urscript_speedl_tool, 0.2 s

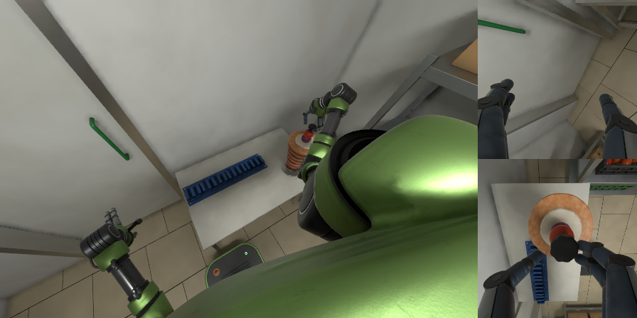R 392 621 647, 1 100 -1, 56 -1 -83, 50, tips 0 -32 146, 12 37 147, -12 34 147. L -510 739 159, -55 63 55, 45 77 -45, 126, tips 0 75 145, 12 -74 147, -12 -74 147. Base. Head -29 56. Camera 1071, 0 83 56, 100 0 0

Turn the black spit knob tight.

speedl(in_tool([0.015, 0.093, -0.002, 0.02, -0.02, -0.09]), a=5) # right
rq_move(166) # right
set_thumb([0.000, 0.000, 0.000]) # right
set_index([0.000, -0.006, -0.003]) # right
set_middle([0.000, -0.006, -0.003]) # right
speedl(in_tool([-0.003, 0.000, 0.003, 0.00, 0.00, 0.00]), a=5) # left
rq_move(0) # left
set_thumb([0.000, 0.000, 0.000]) # left
set_index([0.000, 0.000, 0.000]) # left
set_middle([0.000, 0.000, 0.000]) # left
set_base([0.000, 0.000, 0.00])
set_head([0.00, 0.00])
